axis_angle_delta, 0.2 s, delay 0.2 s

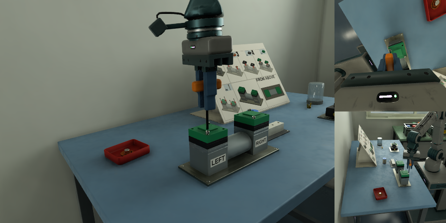R 380 259 165, 0 -1 -100, 97 -23 0, 15. Base. Camera 44 563 275, 82 -51 -26, -55 -83 -6

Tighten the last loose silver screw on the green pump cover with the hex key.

position: 0.0 0.0 0.0; rotation: 0.01 0.01 1.00 54.1; gripper: 0.0
base: 0.0 0.0 0.0
